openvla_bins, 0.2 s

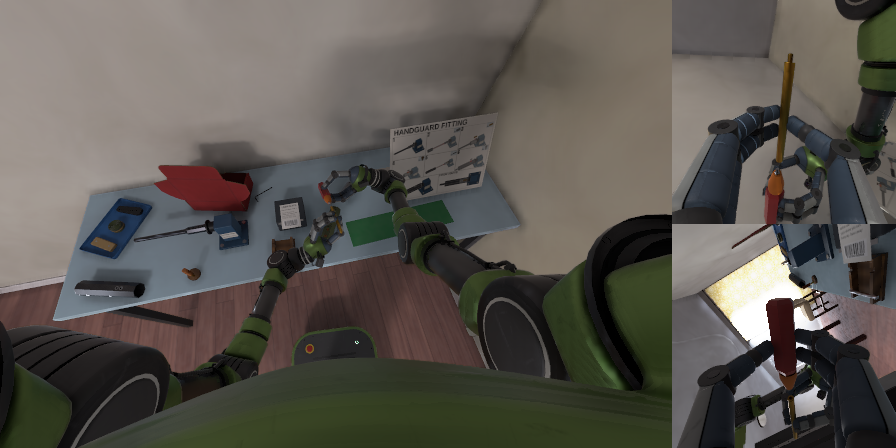R -29 -110 828, -93 37 -3, 26 70 66, 19, tips 0 -18 144, 12 18 146, -12 18 146. L -2 -14 724, 50 -73 -47, 83 26 49, 3, tips 0 10 144, 12 -11 146, -12 -11 146. Base. Camera 961, 0 -47 -88

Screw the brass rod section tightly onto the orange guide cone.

128 128 128 128 128 128 8 128 128 128 128 128 128 128 128 128 127 127 130 128 128 128 0 128 128 128 128 128 128 128 128 128 128 128 128
